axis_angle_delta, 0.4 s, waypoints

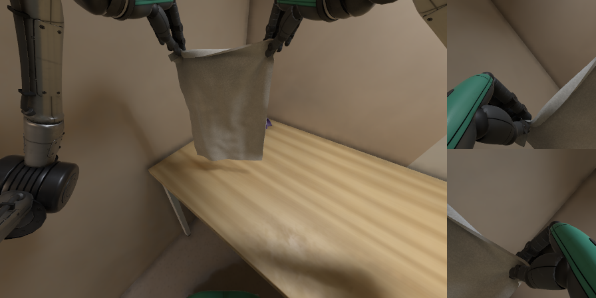R 561 -108 448, 52 19 -83, 79 28 55, 0, tips 18 41 126, 21 54 127, 2 48 124, -13 47 121, -28 49 109. L 564 104 450, 52 -18 -84, -79 28 -55, 0, tips 11 -40 125, 19 -51 126, 3 -51 128, -13 -47 122, -28 -49 109. Base. Head 0 34. Camera 143 0 504, 75 0 -66, 0 -100 0

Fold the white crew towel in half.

right position: 0.0 0.0 -0.1; thumb: 0.4 4.7 -2.8; index: -0.3 -2.9 -1.5; middle: 0.3 -1.0 -0.6; little: 0.0 0.1 0.0
left position: 0.0 0.0 0.0; rotation: -0.02 0.04 1.00 0.9; thumb: 0.6 -2.3 -0.9; index: 0.0 1.5 -0.6; middle: 0.2 1.1 -0.6; ring: 0.0 -0.1 0.0; little: 0.0 -0.1 0.0
base: -0.6 0.0 -1.1
